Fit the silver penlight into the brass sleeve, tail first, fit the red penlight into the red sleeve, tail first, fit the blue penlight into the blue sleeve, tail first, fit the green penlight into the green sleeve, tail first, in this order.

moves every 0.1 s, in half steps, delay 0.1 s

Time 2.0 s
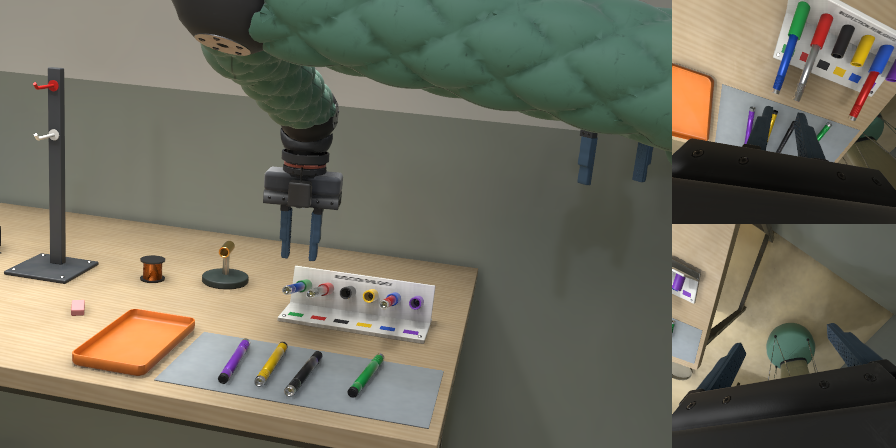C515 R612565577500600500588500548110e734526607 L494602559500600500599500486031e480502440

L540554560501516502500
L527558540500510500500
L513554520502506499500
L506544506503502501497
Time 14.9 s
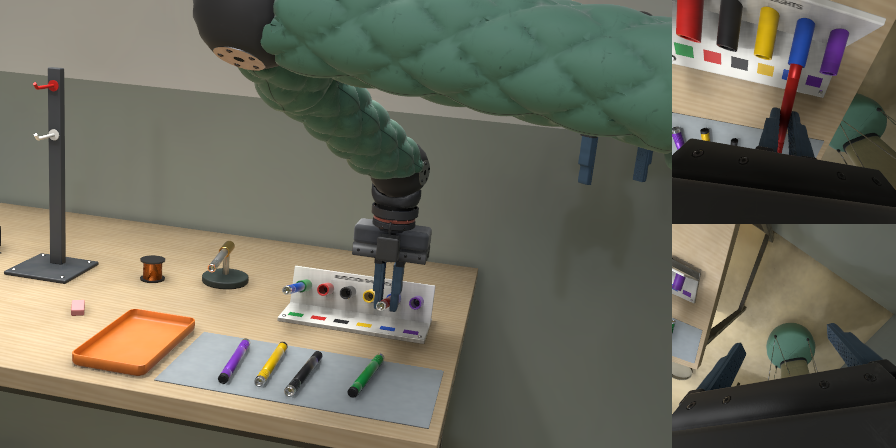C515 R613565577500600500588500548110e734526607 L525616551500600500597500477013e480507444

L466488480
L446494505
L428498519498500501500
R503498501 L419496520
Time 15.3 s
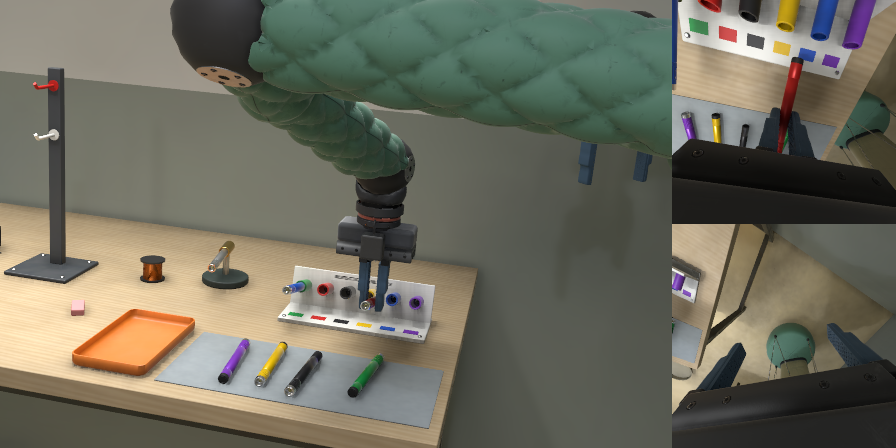C515 R613565577500600500588500548110e734526607 L516615548500600500597500477013e478509438

L418494518e502504512
L425494517499500503500
L453496519
L478498519
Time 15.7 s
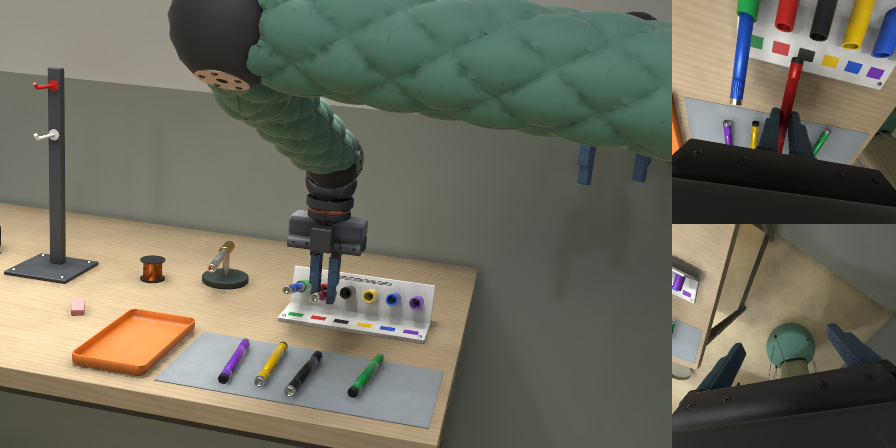C515 R613565577500600500588500548110e734526607 L498615553500600499597500477013e479509439

L495498512
hold
hold
hold
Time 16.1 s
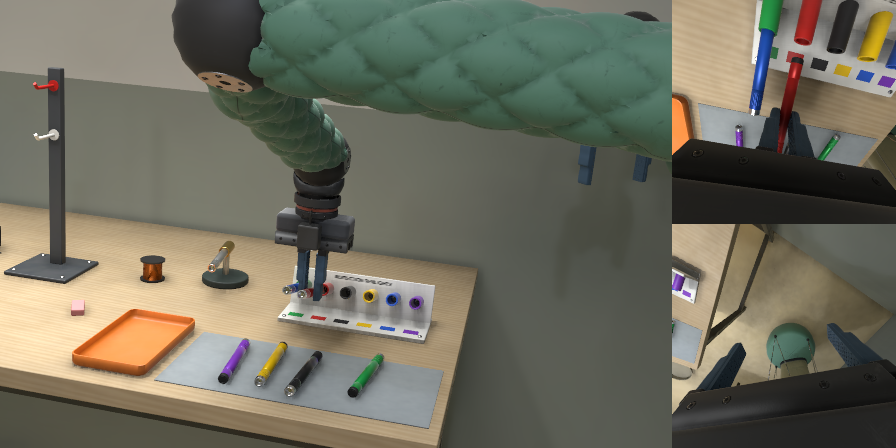C515 R613565577500600500588500548110e734526607 L497615555499600499597500477013e479509440

hold
L505498504
L505500509
L506500510
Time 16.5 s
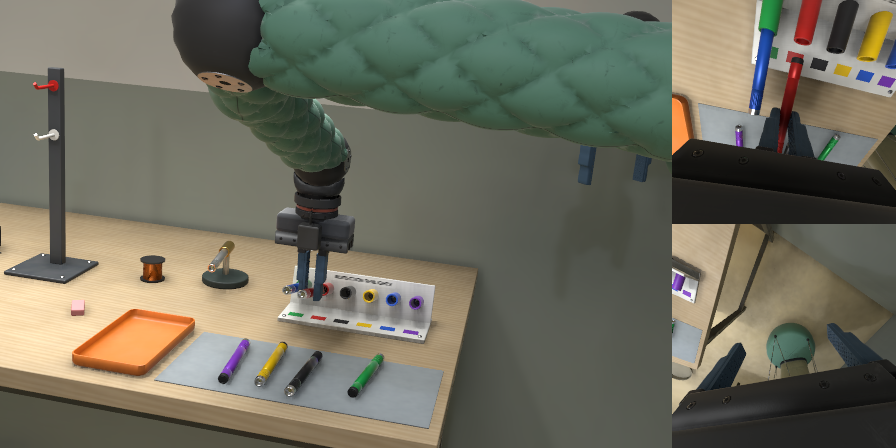C515 R613565577500600500588500548110e734526607 L497615556499600499597500477013e479509441

L505498509502500499500
L505498509
L505500509
L505500509
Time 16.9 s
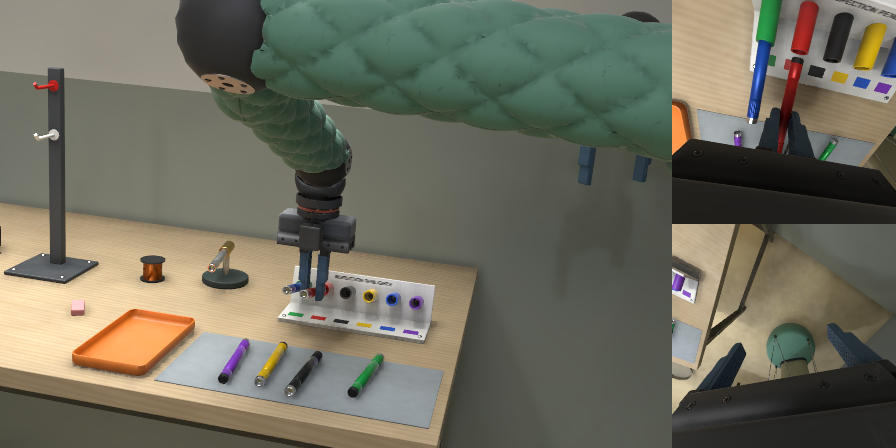C515 R613565577500600500588500548110e734526607 L498616558500600499597500477013e479510443

L505498509
L506498510
L504498507
hold
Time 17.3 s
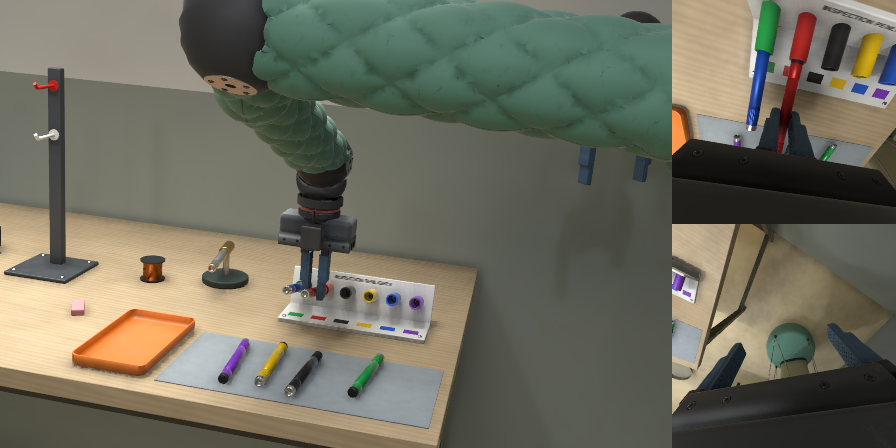C515 R613565577500600500588500548110e734526607 L498617560500600499597500477013e480510445

hold
L506500510
L508502523
L508504527e513504548
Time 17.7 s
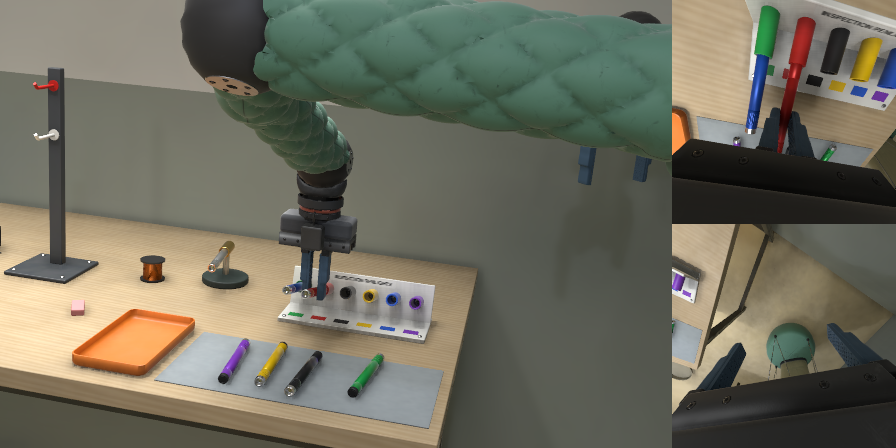C515 R613565577500600500588500548110e734526607 L499617562500600499597500477013e480511448

L510504526
L510502522
L506500515
L505498509
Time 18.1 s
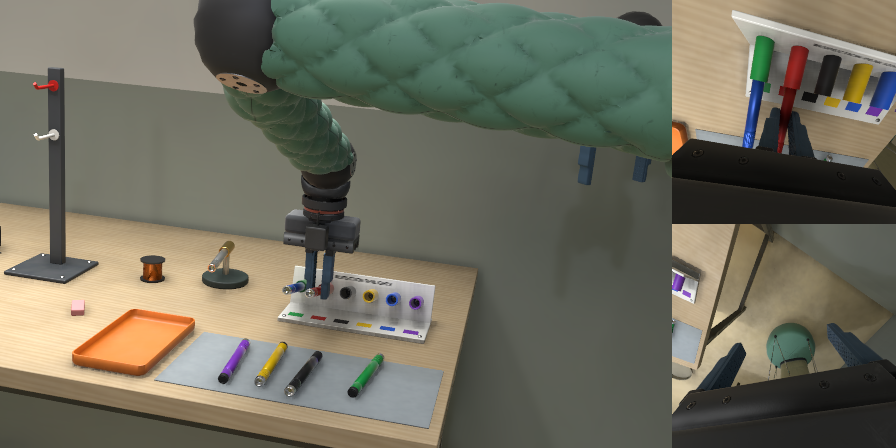C515 R613565577500600500588500548110e734526607 L500619568500600499597500477013e482511453

L504496503500500500515
L503496501
hold
hold
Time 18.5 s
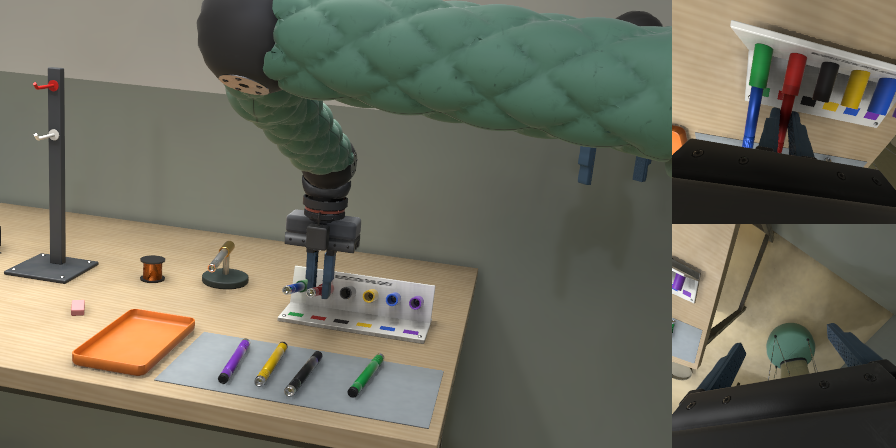C515 R613565577500600500588500548110e734526607 L500619569500600499597500477028e482511454

hold
hold
hold
hold
L502484499
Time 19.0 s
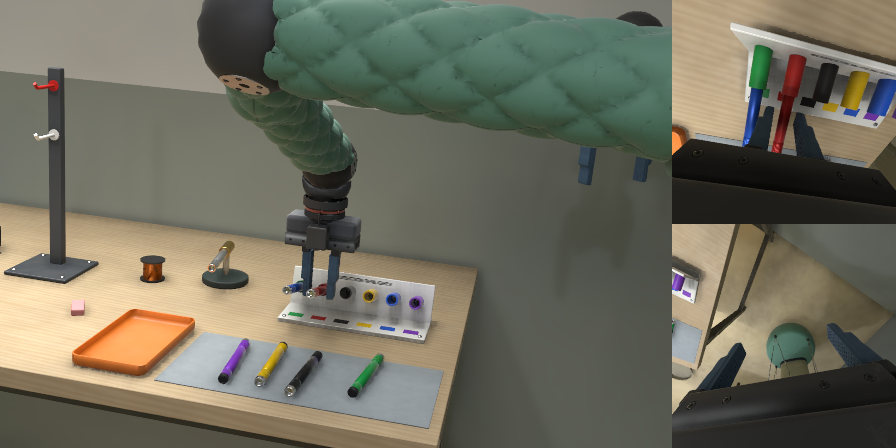C515 R613565577500600500588500548110e734526607 L500619569500600499597500477028e482511454

L502468499
L494446501
L483438503e503484505
L466466505e503498510
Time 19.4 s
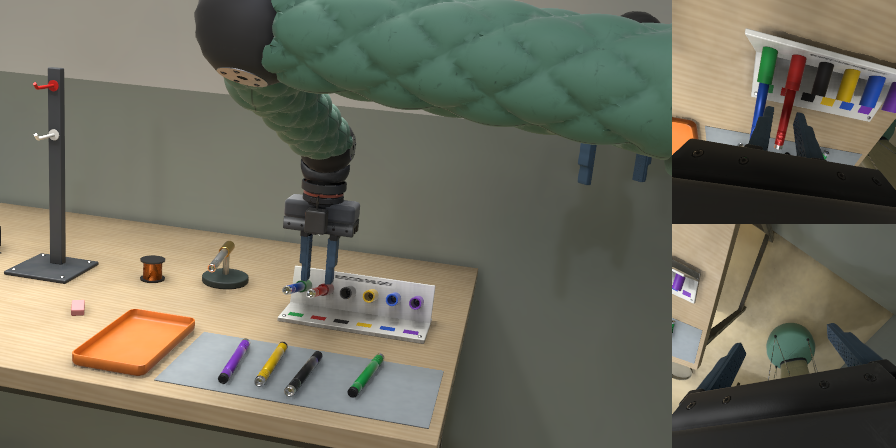C515 R613565577500600500588500548110e734526607 L498609569500600499597500477028e482507451

L454504507502500499500e503518519
L466536505e505528525
L486544503e507526528
L500538500e507526528
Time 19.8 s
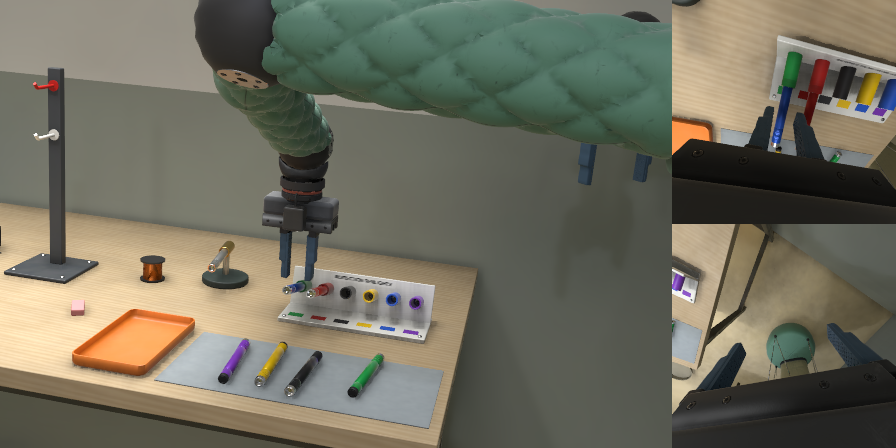C515 R612565577500600500588500548110e734526607 L491615570501600500597499477028e482510453

L503526498
L503510498
L503500498
hold
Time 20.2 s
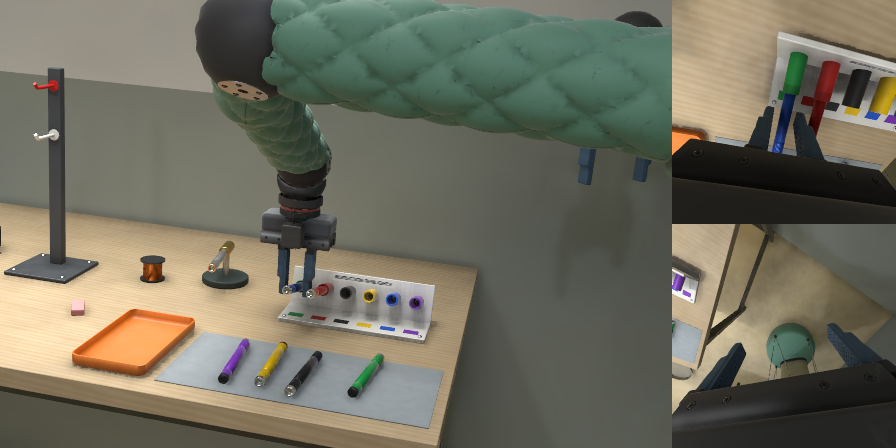C515 R613565577500600500588500548110e734526607 L491619570500600500597500477028e482512453

hold
L502498499500500500472
hold
L503496498
hold
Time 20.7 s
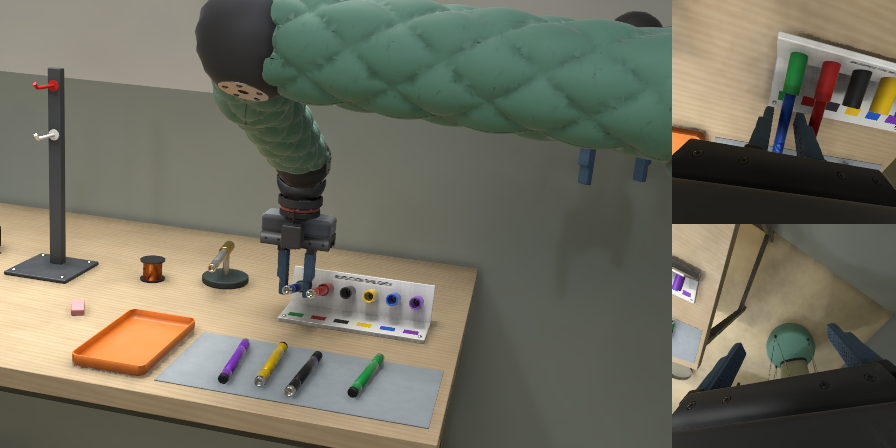C515 R613565577500600500588500548110e734526607 L491619570501600500597499477017e482512453

hold
hold
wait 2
L500490484
L495486466
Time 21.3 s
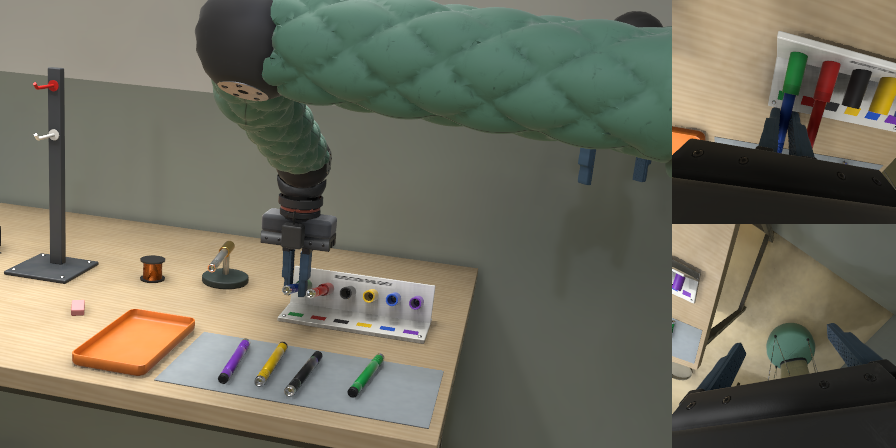C515 R613565577500600500588500548110e734526607 L490619569500600500597500477013e481512452

L491484455
L489480447
L489480447
L495478455e495492475
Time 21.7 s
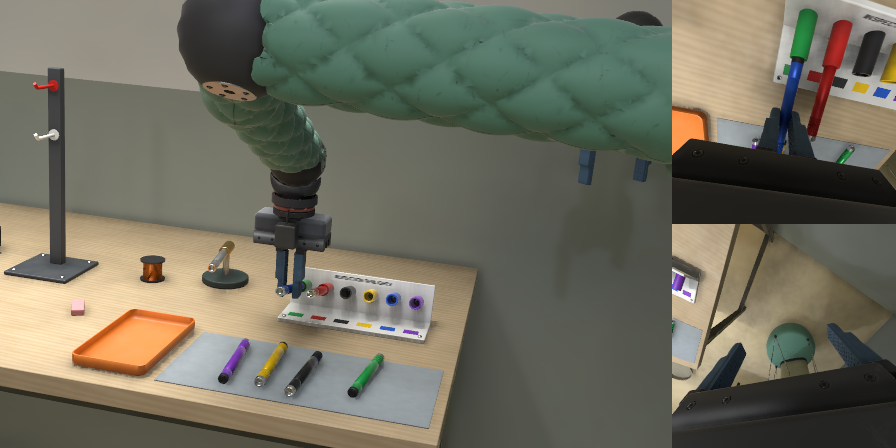C515 R613565577500600500588500548110e734526607 L488616558500600500597500477013e479511440

L512462473498500501500
L533446489
L566464486
L590492477
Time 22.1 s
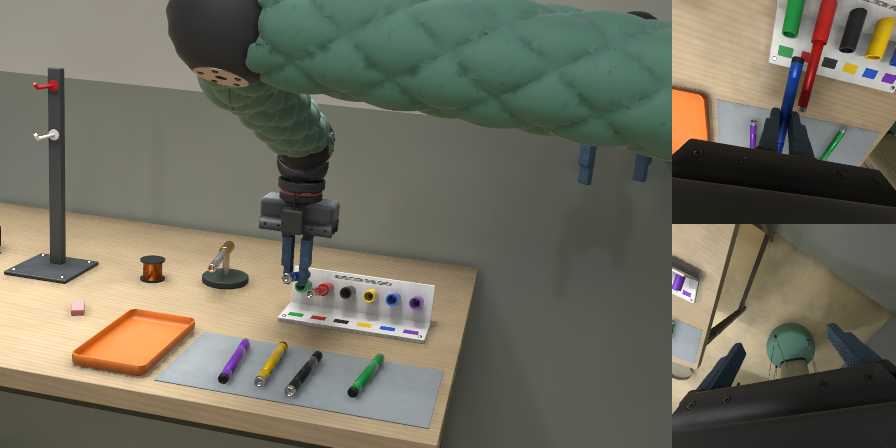C515 R613565577500600500588500548110e734526607 L495608554500600500597500477013e478507436

L602506473498500501500e503498519
L604508472e506500531
L602510473e505502529
L593514478e506508536
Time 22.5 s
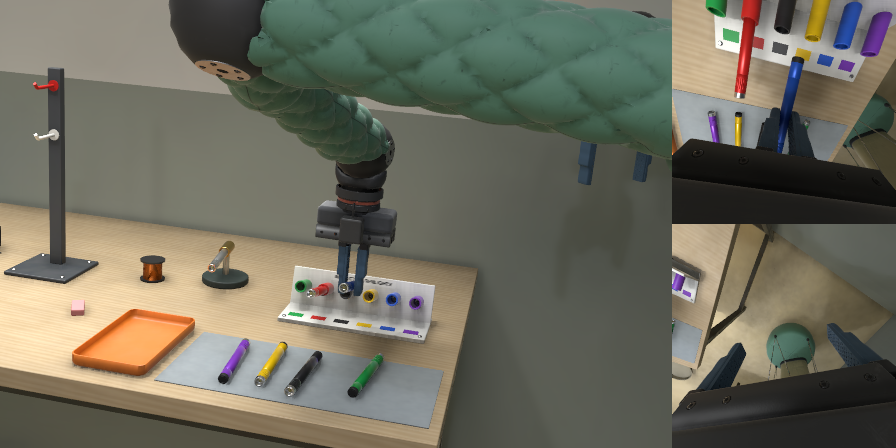C515 R613565577500600500588500548110e734526607 L517610548499600499597501477013e479506438

L560522492e506512536
L524524507
L505514509
hold
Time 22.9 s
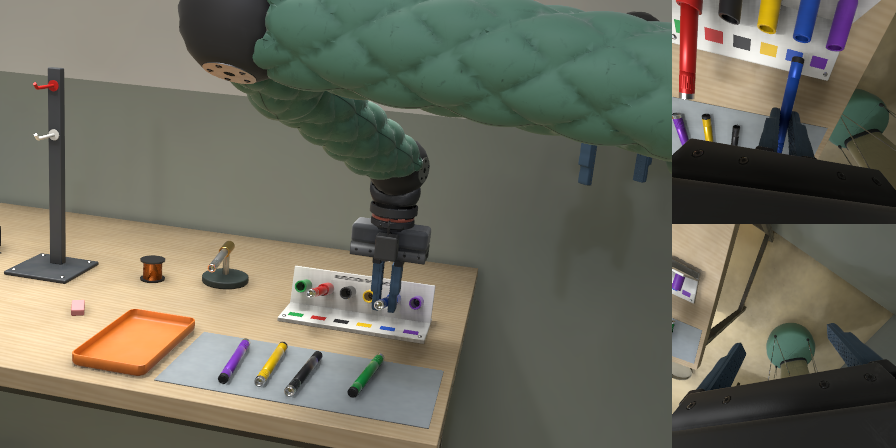C515 R613565577500600500588500548110e734526607 L525615548500600499597500477013e479508442

hold
hold
hold
L505498504
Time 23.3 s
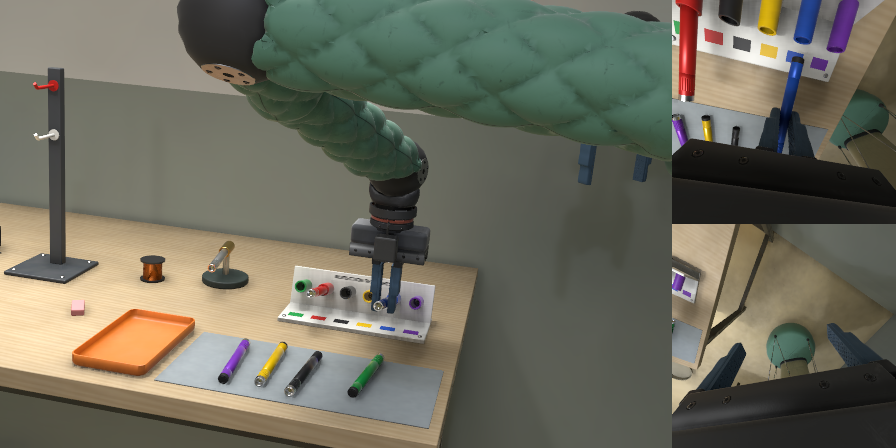C515 R613565577500600500588500548110e734526607 L525615548500600499597500477013e479508442

L505500509
L506500510
L505500509
L505500509
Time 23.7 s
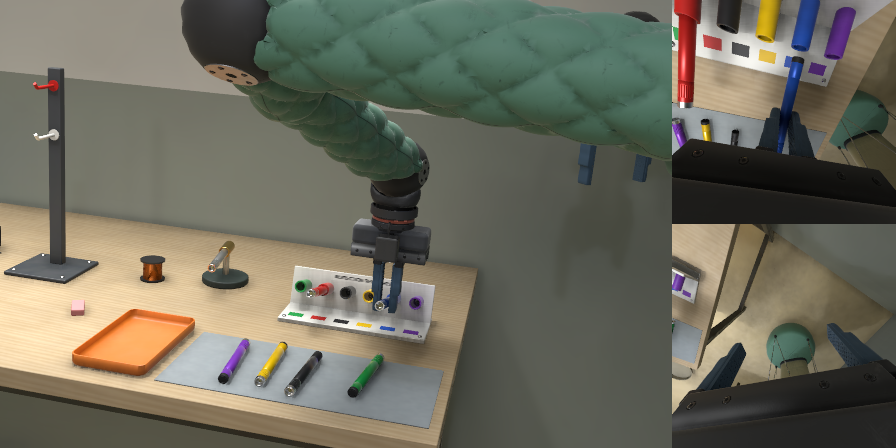C515 R613565577500600500588500548110e734526607 L525616550500600499597500477013e480508445

L505498509
L505498509
L505500509
L506500510
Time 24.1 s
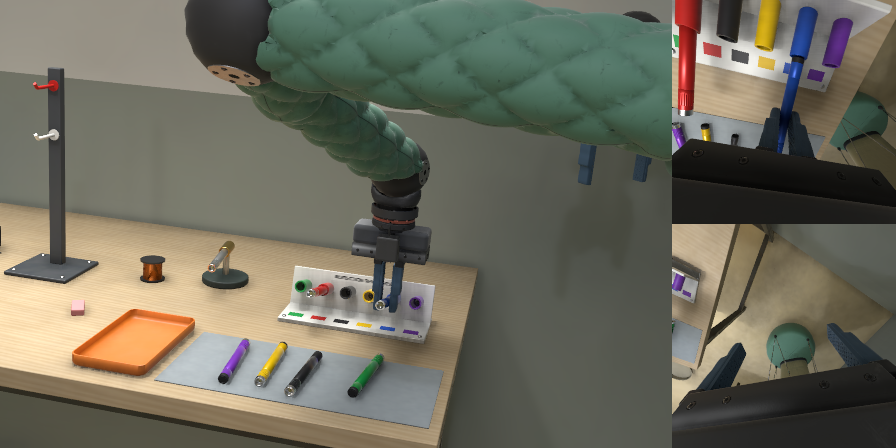C515 R613565577500600500588500548110e734526607 L526617553500600499597500477013e480508447

hold
hold
hold
L506500510
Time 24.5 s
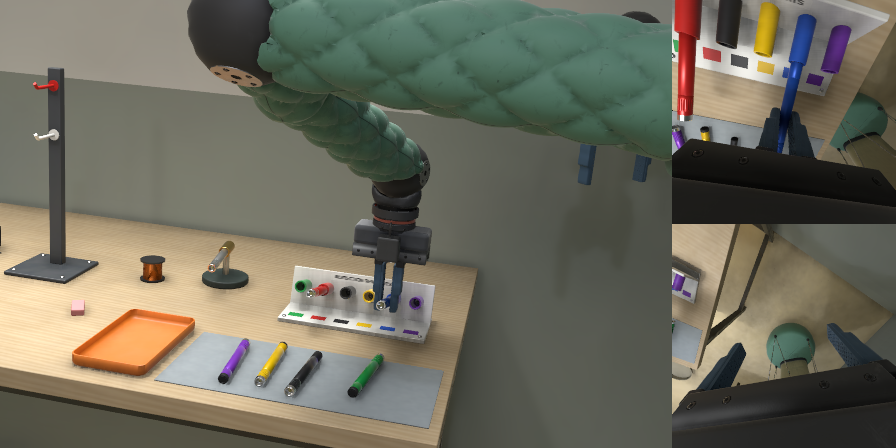C515 R613565577500600500588500548110e734526607 L526617554500600499597500477013e481509448

L508502523
L509504529
L508504527
L508504523
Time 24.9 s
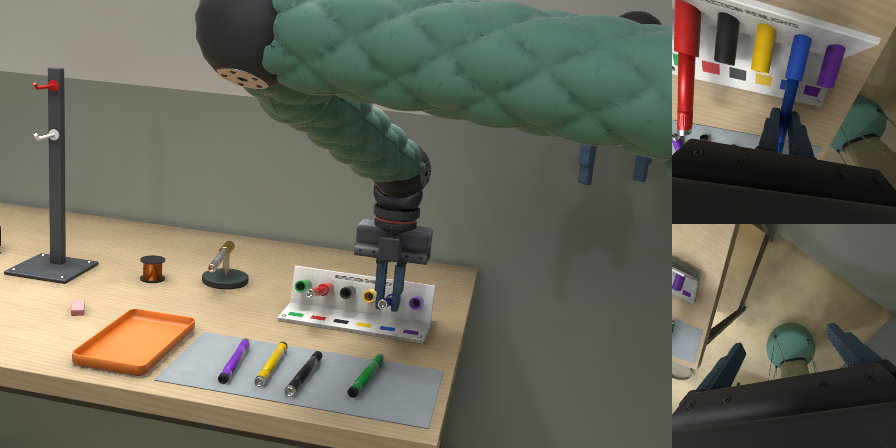C515 R613565577500600500588500548110e734526607 L527618559500600499597500477013e482510454

L506502515
L505498509
L504498503500500500515
hold
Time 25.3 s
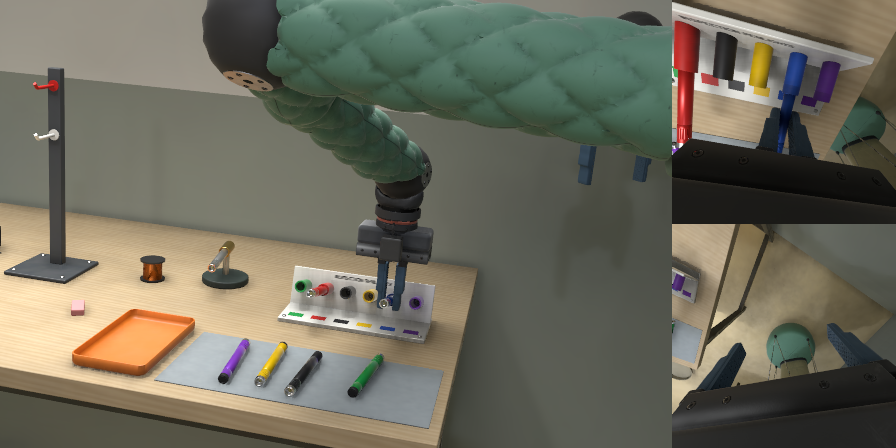C515 R613565577500600500588500548110e734526607 L528619562500600499597500477013e483510456

hold
hold
hold
hold
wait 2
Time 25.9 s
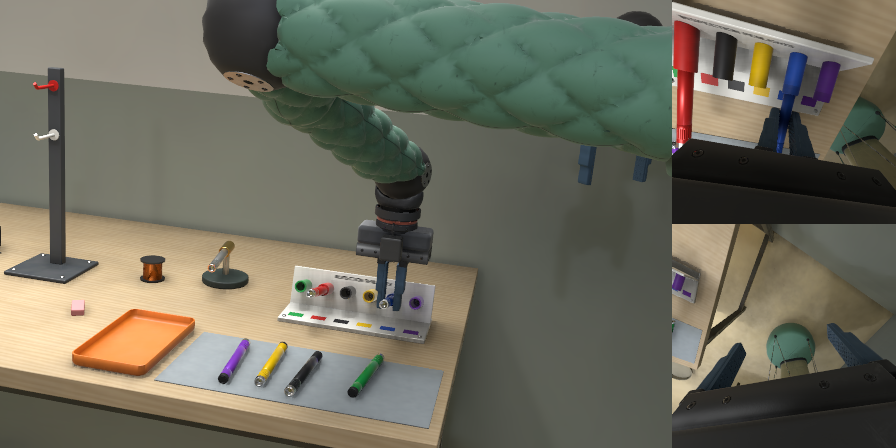C515 R613565577500600500588500548110e734526607 L528619562500600499597500477028e483510456

L502496499
Le506500519
hold
hold
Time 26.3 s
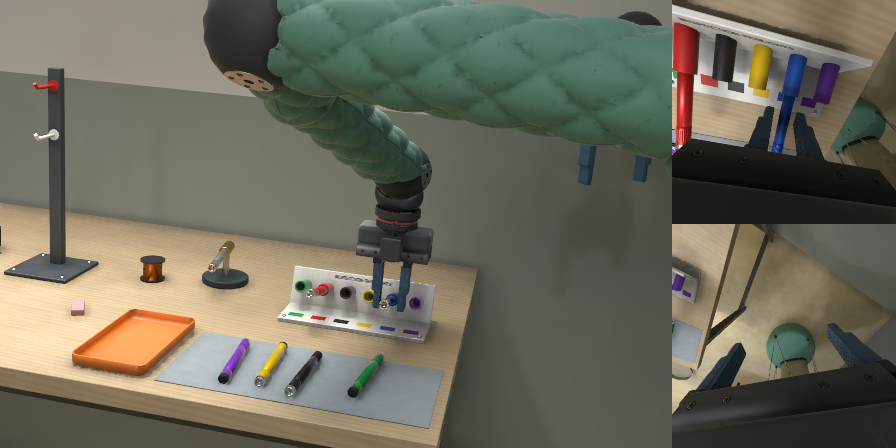C515 R613565577500600500588500548110e734526607 L528619562500600499597500477028e483509457

hold
L503478501
L502458499500502500500
L501434493500512500500
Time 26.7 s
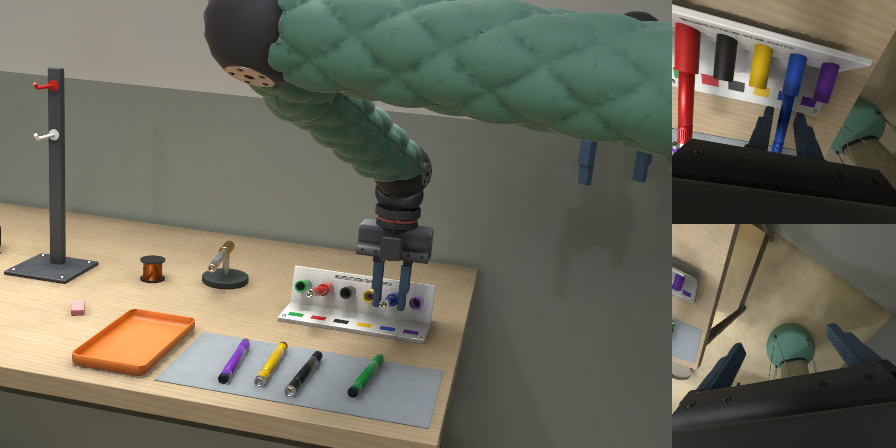C515 R613565577500600500588500548110e734526607 L528617562500600499597500477028e483508456

L502418487502526499500e498474485
L501438481502544499500e497482483
L499476478502558499500e496500484
R502498499 L498496476503564496500e495508482
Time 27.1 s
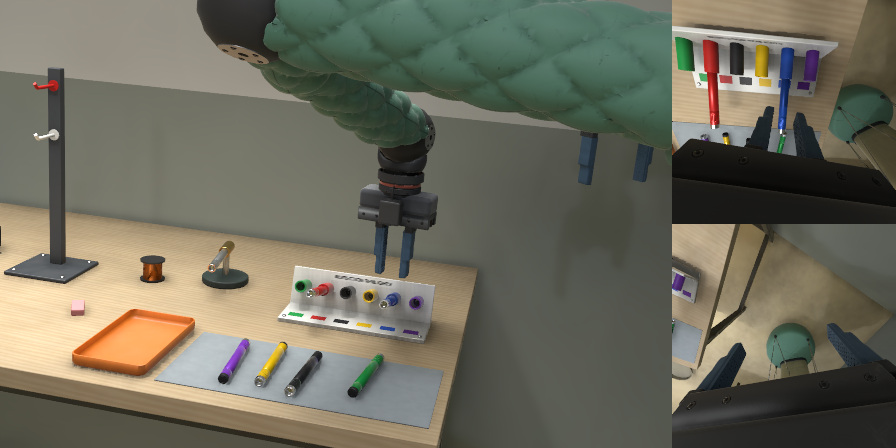C515 R613565577500600500588500548110e734526607 L527604559500600500588500453028e481503449

L495500475503564496500
L497502474503564498500
L499502473503564498500
L499502473501564497500e495508487
